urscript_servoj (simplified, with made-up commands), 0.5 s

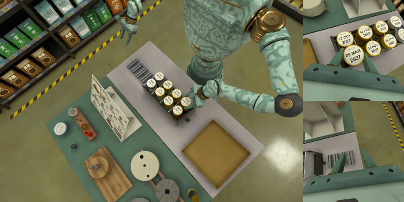R joints 34 86 -60 132 44 -58 -96, 410 -366 216, 64 0 -77, 1 -100 0, 50. L joints 87 59 -123 130 31 -48 -96, 404 182 173, 52 -36 -77, -56 -83 1, 55. Torso joints 430. Base. Camera 656 395 1173, -11 -33 -94, -76 64 -13
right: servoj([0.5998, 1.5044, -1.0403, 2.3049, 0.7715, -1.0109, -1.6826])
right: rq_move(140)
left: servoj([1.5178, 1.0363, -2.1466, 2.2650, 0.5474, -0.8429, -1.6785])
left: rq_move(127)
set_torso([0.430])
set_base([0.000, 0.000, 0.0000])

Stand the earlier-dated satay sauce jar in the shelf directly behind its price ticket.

right: servoj([0.5997, 1.5040, -1.0405, 2.3045, 0.7707, -1.0107, -1.6824])
left: servoj([1.4259, 1.0094, -2.1325, 2.2036, 0.4466, -0.8160, -1.6411])
left: rq_move(145)
set_base([0.000, 0.000, -0.0004])
